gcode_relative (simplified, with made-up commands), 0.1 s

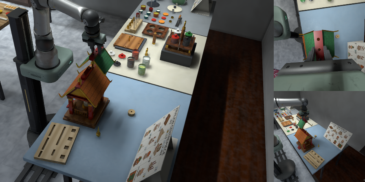R 473 -181 1297, 2 26 -96, 100 -3 1, 28. Base. Camera 981 -1337 2149, -17 73 -66, 95 31 10

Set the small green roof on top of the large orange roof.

G91 G1 X-10.7 Y-9.7 Z-16.7 A0.0 B0.3 C0.7 S17.6
